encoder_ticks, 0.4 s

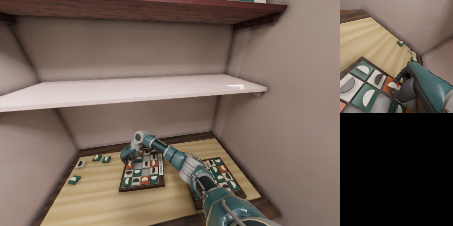R joints 48 27 -39 64 71 -68 -46, 652 -130 68, 0 0 -100, 50 87 0, 6, tips 15 31 124, 16 59 125, 6 45 63, -10 43 56, -22 42 51. Torso joints 765. Base. Camera 128 -58 692, 70 -52 -49, -60 -80 0
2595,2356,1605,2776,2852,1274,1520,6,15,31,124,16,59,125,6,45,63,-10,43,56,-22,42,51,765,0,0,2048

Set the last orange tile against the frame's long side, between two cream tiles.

2586,2355,1605,2776,2840,1292,1538,0,17,42,121,18,48,121,6,45,63,-11,43,56,-21,42,51,765,0,0,2048
